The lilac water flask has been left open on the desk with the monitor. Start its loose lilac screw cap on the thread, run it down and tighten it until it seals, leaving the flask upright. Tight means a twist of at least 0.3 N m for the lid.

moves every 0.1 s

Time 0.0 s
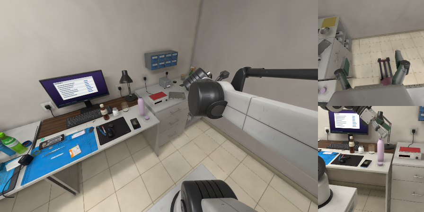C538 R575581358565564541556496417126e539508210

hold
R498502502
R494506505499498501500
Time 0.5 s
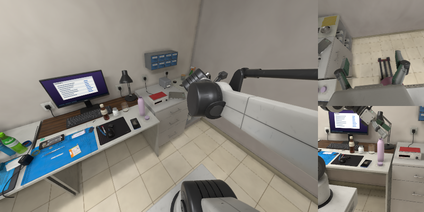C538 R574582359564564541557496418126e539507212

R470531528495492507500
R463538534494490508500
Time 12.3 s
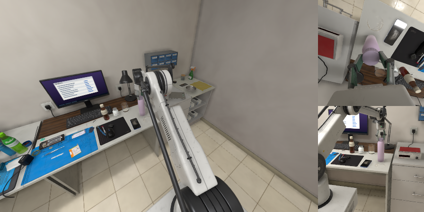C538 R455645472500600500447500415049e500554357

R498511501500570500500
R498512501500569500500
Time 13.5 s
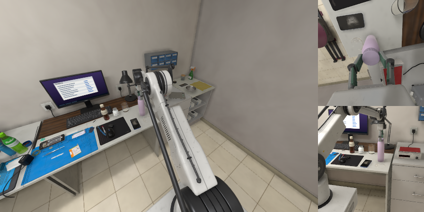C538 R455646473500600500453500588049e500555358

hold
hold
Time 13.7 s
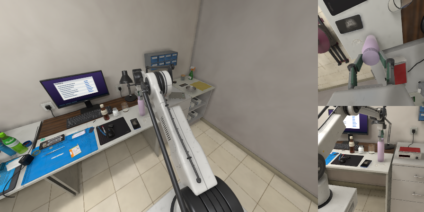C538 R455646473500600500461500592049e500555358

hold
hold
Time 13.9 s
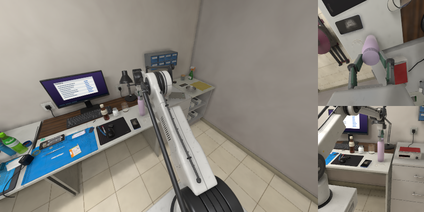C538 R455646473500600500461500592049e500555358

R498511501
R499502500500501500519
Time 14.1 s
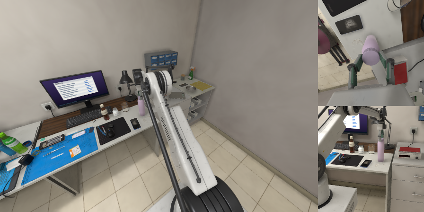C538 R455646472500600500462500592049e500555358

R499500499
hold
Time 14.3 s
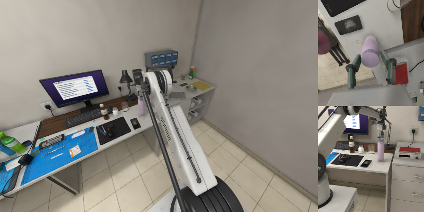C538 R455647472500600500462500593068e501554357

hold
R500498501500498500500
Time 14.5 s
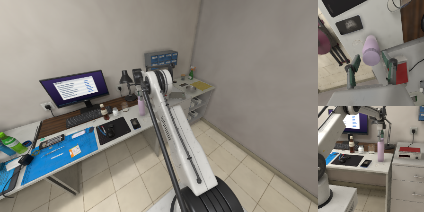C538 R455646471500600500462500593068e501553356

R499499501500492500500
R500497499500483500500
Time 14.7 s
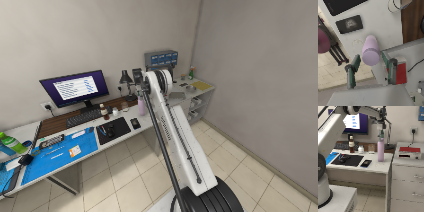C538 R455645472500600500458500591068e501553357

R500499500500471500500
R500499500500461500500
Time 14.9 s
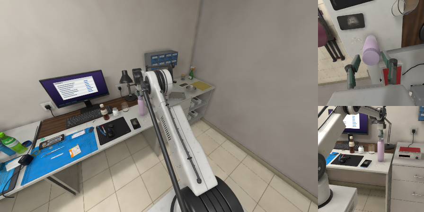C538 R455645471500600500444500583068e501553356

R500500500500454500500
R500500500500453500500
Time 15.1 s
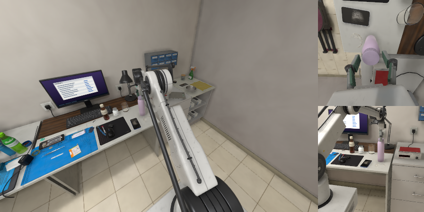C538 R455645471500600500424500565068e501553356

R500500500500461500500
R500500500500471500500
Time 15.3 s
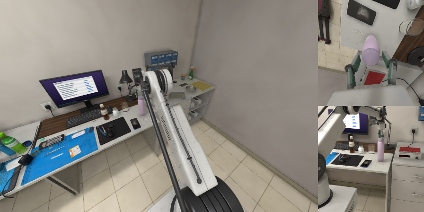C538 R455645471500600500412500547068e501553356

R500500500500483500500
hold
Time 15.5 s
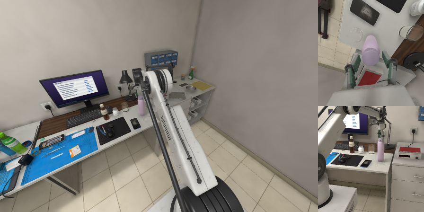C538 R455645471500600500408500538068e501553356

hold
R500501500500500500460
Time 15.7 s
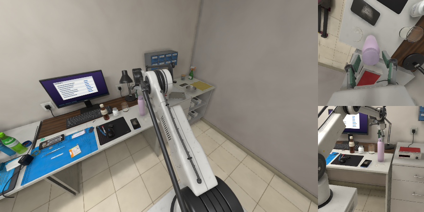C538 R455645471500600500407500537068e501553356

R500501500500500500460
R500501500500500500460
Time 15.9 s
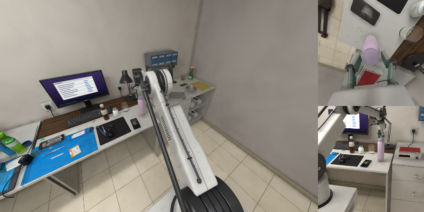C538 R455645471500600500407500537056e501553356

R500500500500500500460
R500500500500500500460
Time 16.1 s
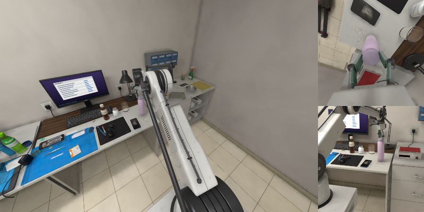C538 R455645471500600500407500537050e501553356

R500500500500500500490
R500500500500500500490
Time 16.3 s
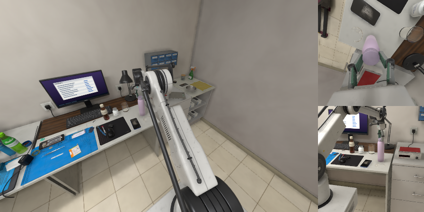C538 R455645471500600500407500537049e501553356

R500500500500500500490
R500501500500501500500
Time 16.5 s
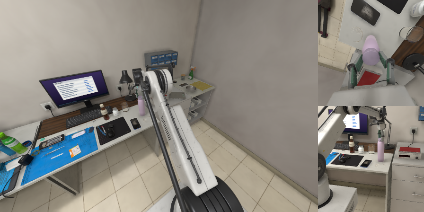C538 R455645471500600500407500537049e501553356

R499510501500508500500
R499518502500517500500
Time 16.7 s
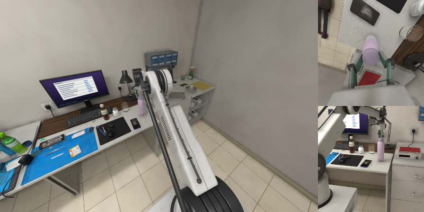C538 R455645472500600500409500541049e501553357

R499520503500529500500
R499521503499536500500
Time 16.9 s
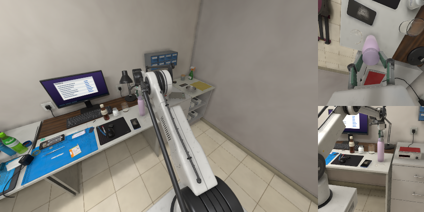C538 R455646472500600500416500554049e500554358

R499521503499537500500
R499522503500533500500
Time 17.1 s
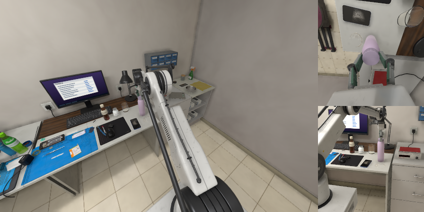C538 R455646472500600500426500567049e500554358

R499522503500530500500
R499522503499528500500
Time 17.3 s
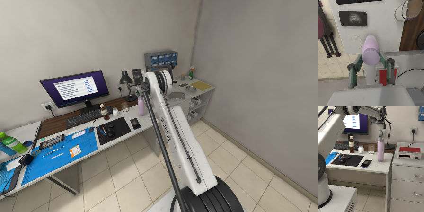C538 R455646473500600501440500580049e500554358

R498522503499526500500
R499522503499523500500
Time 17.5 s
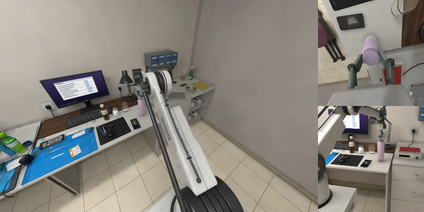C538 R455646473500600500449500586049e500555358

R499522503500516500500
hold
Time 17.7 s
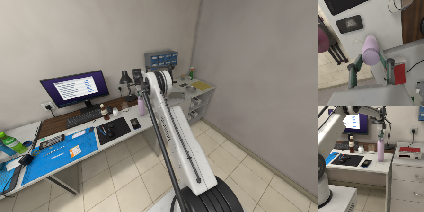C538 R455646473500600500459500591049e500555358

hold
hold
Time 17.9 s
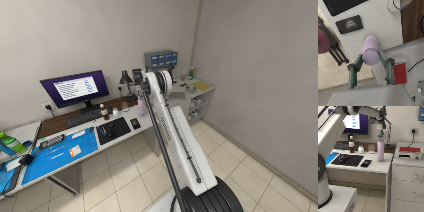C538 R455646473500600500460500592049e500555358

hold
R499511501
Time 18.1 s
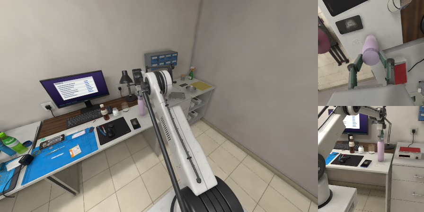C538 R455646473500600500460500592049e500555358

R500502500500501500530
R500500500
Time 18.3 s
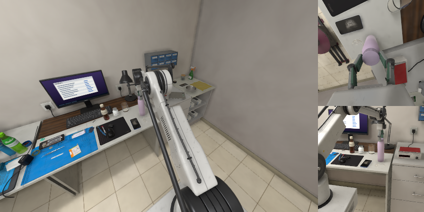C538 R455646472500600500461500592053e501554357

hold
hold
